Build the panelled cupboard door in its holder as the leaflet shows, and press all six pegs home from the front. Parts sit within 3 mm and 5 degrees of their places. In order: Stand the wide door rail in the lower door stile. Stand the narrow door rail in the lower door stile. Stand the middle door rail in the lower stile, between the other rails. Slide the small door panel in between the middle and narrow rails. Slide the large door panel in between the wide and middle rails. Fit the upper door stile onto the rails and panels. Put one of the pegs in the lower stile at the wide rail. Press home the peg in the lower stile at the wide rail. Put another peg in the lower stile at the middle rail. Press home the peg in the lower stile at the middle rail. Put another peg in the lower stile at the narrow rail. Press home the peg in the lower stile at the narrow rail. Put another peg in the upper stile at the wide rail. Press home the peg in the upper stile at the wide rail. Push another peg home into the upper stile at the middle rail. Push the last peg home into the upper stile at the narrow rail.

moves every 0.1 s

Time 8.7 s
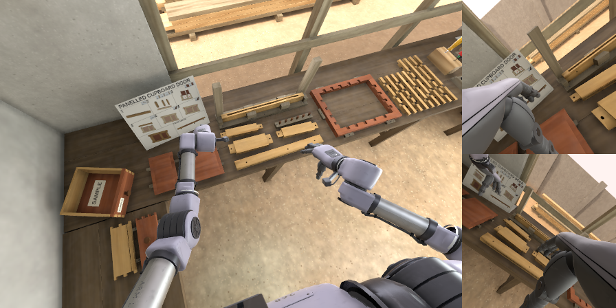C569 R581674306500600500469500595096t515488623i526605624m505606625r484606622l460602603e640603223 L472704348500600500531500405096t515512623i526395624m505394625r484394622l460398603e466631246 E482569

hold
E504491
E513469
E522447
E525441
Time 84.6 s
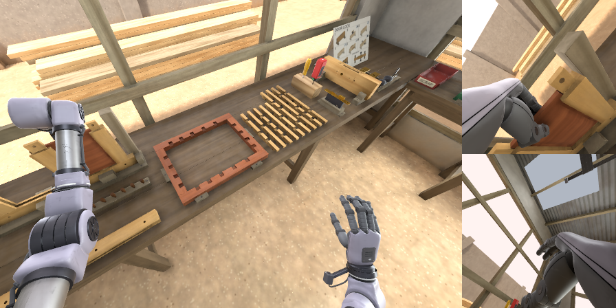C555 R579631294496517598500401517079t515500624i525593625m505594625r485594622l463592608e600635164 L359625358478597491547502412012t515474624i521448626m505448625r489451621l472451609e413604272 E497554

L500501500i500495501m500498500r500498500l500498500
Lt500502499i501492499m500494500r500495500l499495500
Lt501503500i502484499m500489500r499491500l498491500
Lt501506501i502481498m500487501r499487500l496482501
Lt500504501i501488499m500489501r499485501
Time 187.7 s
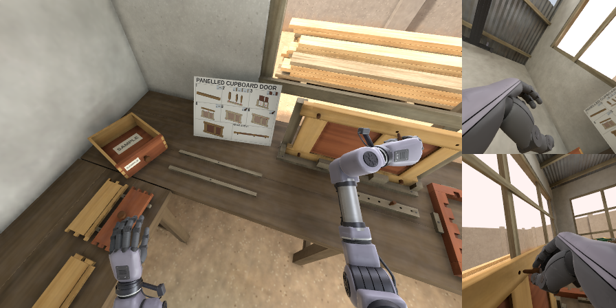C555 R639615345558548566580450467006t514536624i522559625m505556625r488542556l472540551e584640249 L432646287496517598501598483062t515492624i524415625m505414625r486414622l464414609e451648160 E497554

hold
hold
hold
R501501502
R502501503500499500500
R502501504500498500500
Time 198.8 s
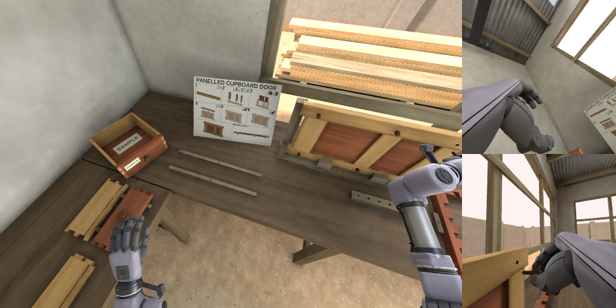C555 R680618329559555560579446471006t514534624i521557626m505554625r488543556l472540551e615628231 L432646287496517598501598483062t515492624i524415625m505414625r486414622l464414609e451648160 E497554

R502488503513500501500
R501493502508499500500
R500497501504499500500
hold
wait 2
R501501501
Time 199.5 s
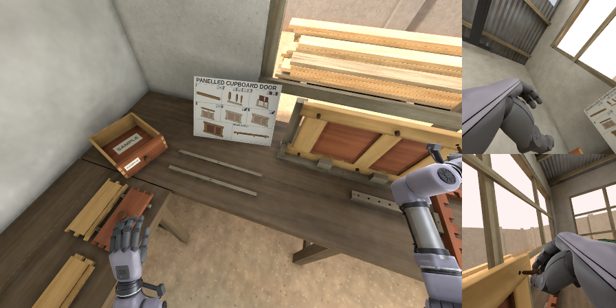C555 R680615330558548566580450466006t514534624i521557626m505554625r488543556l472540551e616627231 L432646287496517598501598483062t515492624i524415625m505414625r486414622l464414609e451648160 E497554

R502501503500501500500
R502500504
R501500503
R501500502
R501500502
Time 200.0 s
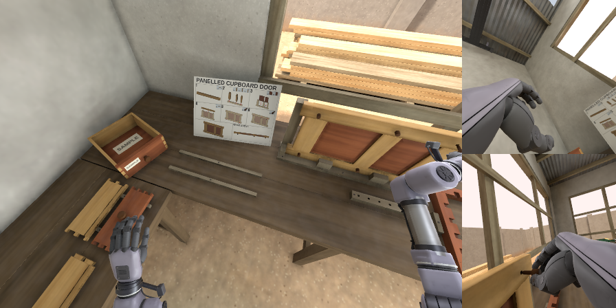C555 R681615332559548565579450466006t514534624i521557626m505554625r488543556l472540551e615628233 L432646287496517598501598483062t515492624i524415625m505414625r486414622l464414609e451648160 E497554

hold
R500500502
R501500502
R501500502t503513496i499490496
R501500502
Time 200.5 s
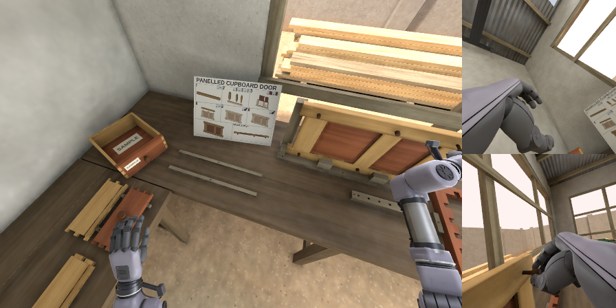C555 R681615333559548565579450466006t514534624i521557626m505554625r488543556l472540551e614628234 L432646287496517598501598483062t515492624i524415625m505414625r486414622l464414609e451648160 E497554

R501500503
R501500503
R501501503
R501501502
hold
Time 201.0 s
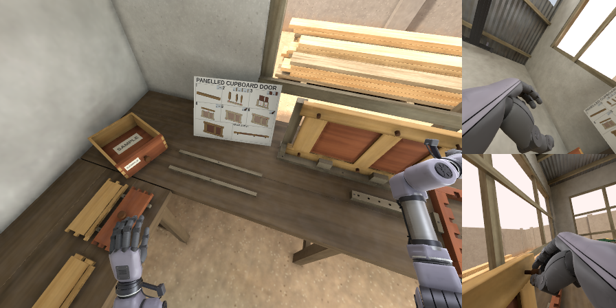C555 R682616334559548565579450466006t515534624i521557626m505553625r488543556l472540551e614628236 L432646287496517598501598483062t515492624i524415625m505414625r486414622l464414609e451648160 E497554

hold
R501499502499500501500t503520493i499487495m500493497
R501499503498501502500t504525490i499484494m500491495
R502499505497501501500t504526490
R502500506m500490495
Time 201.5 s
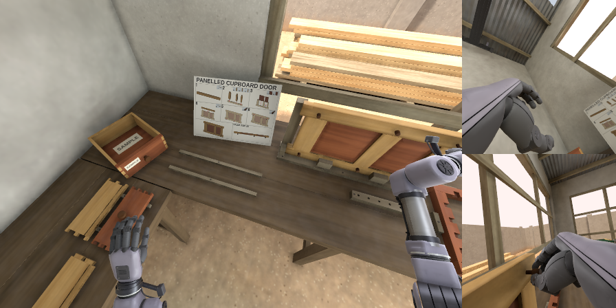C555 R682615335558551563580450467005t514535624i521557626m505553625r488543556l472540551e613627238 L432646287496517598501598483062t515492624i524415625m505414625r486414622l464414609e451648160 E497554

R503500507i499483493
R503501507
R502501505
hold
hold
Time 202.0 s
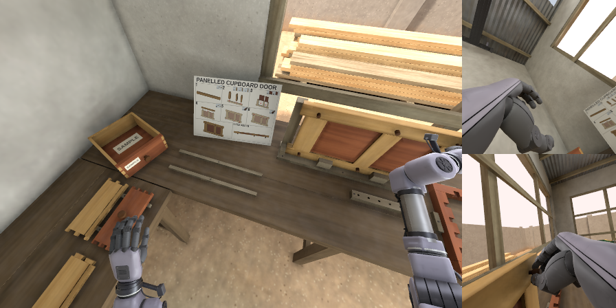C555 R683615337559551563580450467005t514535624i521557626m505553625r488543556l472540551e612627241 L432646287496517598501598483062t515492624i524415625m505414625r486414622l464414609e451648160 E497554

R501500502t504519493i499487495m500492496
R501501501t501507498i500496499m500497499
R501501500t500499500i500501500m500501500
R500501498
R497500491t500499500i500501500
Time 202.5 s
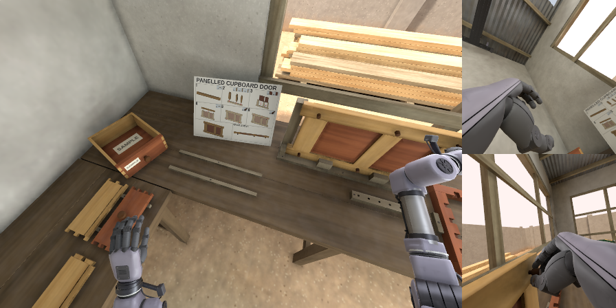C555 R683616336558551563580450467009t514533624i521559626m505555626r488543556l472540551e612627239 L432646287496517598501598483062t515492624i524415625m505414625r486414622l464414609e451648160 E497554

R494501484m500501500
R491504484t500498500i500502500m500503500
R489507490t500494500i501507499m500509500r500499503l500499502
R490508499t501493500i501509499m500511500r500497506l500498505
R493507505t501496500i501506499r500497506l501498506
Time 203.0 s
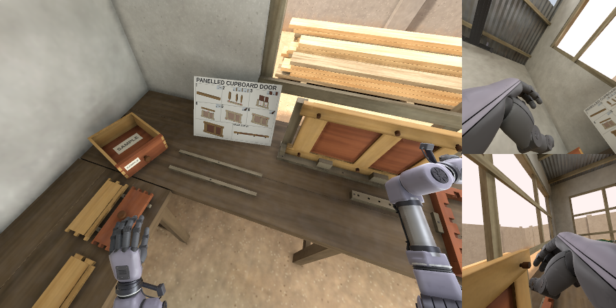C555 R678618331558551563580450467024t514527624i522566625m505565626r488541560l473538554e614629232 L432646287496517598501598483062t515492624i524415625m505414625r486414622l464414609e451648160 E497554

R497504507t501499500i500502500m500504500r500498506l500499505
R501501508t500501500r500500505l500500504
R502499509t500501500l500500502
R502498511r500500502
R503498514
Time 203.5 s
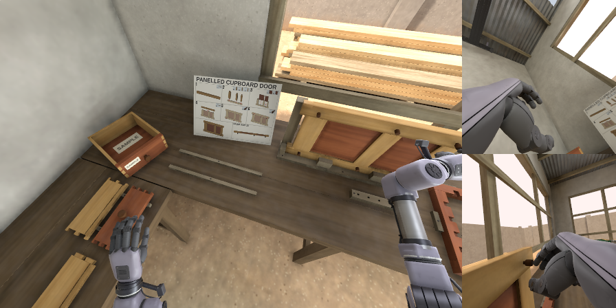C555 R678619334559551563580450466024t515527624i522566625m505567626r489540566l473538559e611630237 L432646287496518598501598482062t515492624i524415625m505414625r486414622l464414609e451648160 E497554

R504497515
hold
R501498509
hold
Ri500502501
R501498507t500498500i500504501m500502500
R498498498t500495500i501508501m500505500
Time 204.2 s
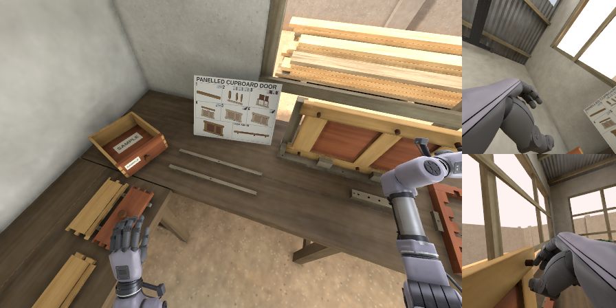C555 R678619335559551562579450465025t515527624i522566625m505567626r489540566l473538559e610629239 L432646287496518598501598482062t515492624i524415625m505414625r486414622l464414609e451648160 E497554

R494498487t500491500i501513500m500508499
R490501470t500490500i501514500m500510500
R487506458t500492500i501507500m500508500
R485508453t500495500i500501500
R484507453
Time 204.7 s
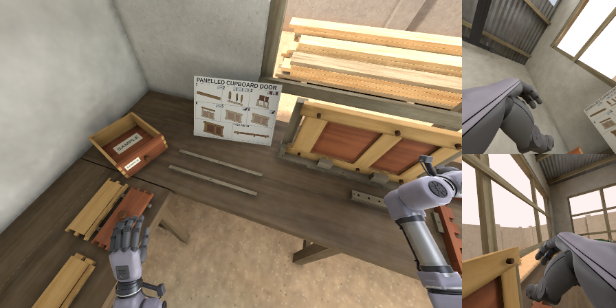C555 R673620319559551563580450466049t515515624i524581626m505579625r489540566l473538559e620628218 L432646287496517598501598483062t515492624i524415625m505414625r486414622l464414609e451648160 E497554

R485506457
R488506464
R490504474
R492503481
R495502488
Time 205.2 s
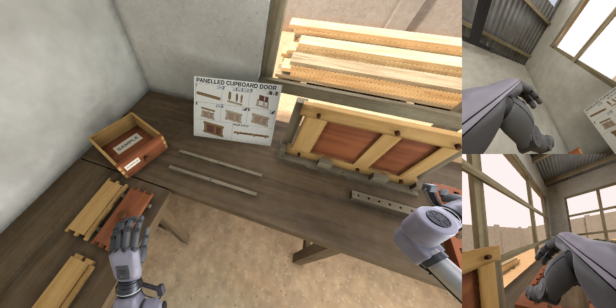C555 R666623301558551563580450467050t515514624i523579626m505579625r489540566l473538559e635606201 L432646287496517598501598483062t515492624i524415625m505414625r486414622l464414609e451648160 E497554

R497501493
hold
Re504484504
R500500500
hold
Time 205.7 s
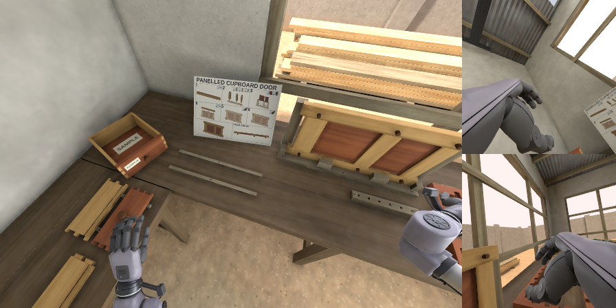C555 R665623300558551563580450467050t515514624i523579626m505579625r489540566l473538559e639596202 L432646287496517598501598483062t515492624i524415625m505414625r486414622l464414609e451648160 E497554

hold
hold
hold
hold
hold
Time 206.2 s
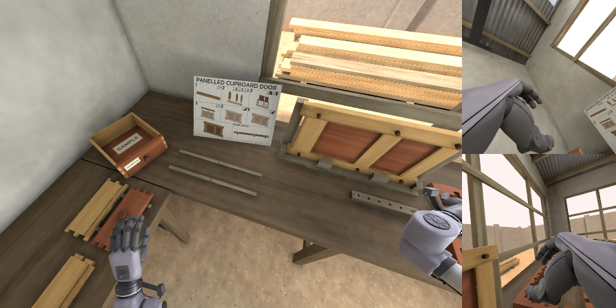C555 R665623300558551563580450467050t515514624i523579626m505579625r489540566l473538559e639596202 L432646287496517598501598483062t515492624i524415625m505414625r486414622l464414609e451648160 E497554

hold
hold
hold
hold
hold
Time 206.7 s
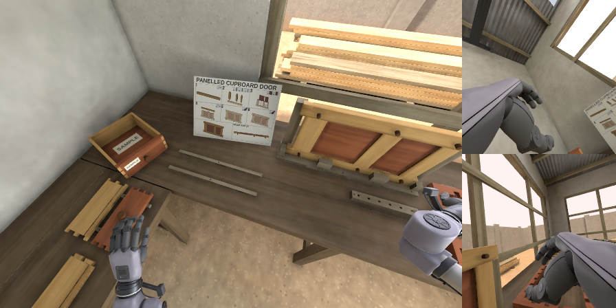C555 R665623300558551563580450467050t515514624i523579626m505579625r489540566l473538559e639596202 L432646287496517598501598483062t515492624i524415625m505414625r486414622l464414609e451648160 E497554

done
